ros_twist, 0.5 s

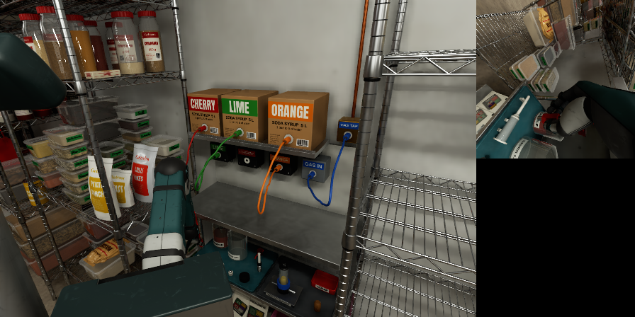R 633 -132 685, 23 -52 -82, 89 45 -4, 14, tips 16 32 125, 24 59 125, 6 62 126. Base. Camera -401 -65 1513, 90 -24 -37, -28 -96 -4

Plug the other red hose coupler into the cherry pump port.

twist: {linear: {x: -0.088, y: 0.046, z: 0.148}, angular: {x: -0.34, y: -0.40, z: 0.28}}
gripper: {position: 0.000}
thumb: {thumb_x: 0.001, thumb_y: 0.017, thumb_z: -0.008}
index: {index_x: -0.001, index_y: -0.008, index_z: -0.003}
middle: {middle_x: -0.001, middle_y: -0.007, middle_z: -0.003}
cmd_vel: {linear: {x: 0.000, y: 0.000}, angular: {z: 0.000}}
